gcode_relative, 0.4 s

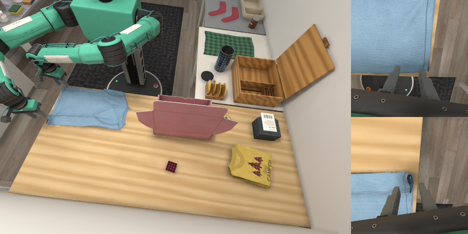R 666 -264 82, -1 2 -100, 21 -98 -2, 37. L 463 -218 98, 3 -1 -100, -14 -99 0, 38. Base. Camera 991 431 888, -46 1 -89, -10 99 7

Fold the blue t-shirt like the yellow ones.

T1 G91 G1 X1.8 Y5.7 Z3.6 A-0.9 B0.5 C13.9 S38.3
T2 G91 G1 X24.0 Y61.9 Z10.1 A0.0 B1.5 C-13.7 S37.6
